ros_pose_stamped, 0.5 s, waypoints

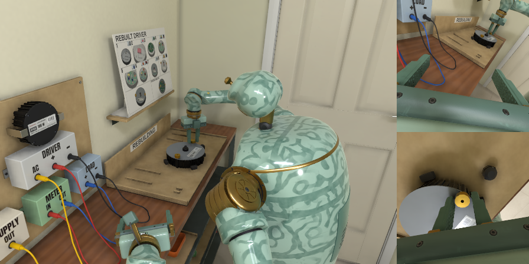R 560 -314 80, 1 0 -100, -59 -81 -1, 30. L 328 301 147, 63 -75 -19, -75 -65 10, 110. Base. Camera -96 767 677, 46 -79 -40, -86 -51 3
right_pose: {position: {x: 0.5599, y: -0.3138, z: 0.0796}, orientation: {x: -0.951, y: 0.310, z: -0.002, w: 0.002}}
right_gripper: {position: 0.0302}
left_pose: {position: {x: 0.3285, y: 0.3008, z: 0.1474}, orientation: {x: 0.714, y: -0.288, z: 0.564, w: 0.299}}
left_gripper: {position: 0.1100}
base: {forward: 0.0000, left: 0.0000, turn_left: 0.000}

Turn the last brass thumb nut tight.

right_pose: {position: {x: 0.5608, y: -0.3144, z: 0.0794}, orientation: {x: -0.976, y: -0.218, z: -0.001, w: 0.000}}
left_pose: {position: {x: 0.3287, y: 0.3008, z: 0.1473}, orientation: {x: 0.714, y: -0.288, z: 0.564, w: 0.299}}
base: {forward: 0.0000, left: 0.0001, turn_left: 0.000}
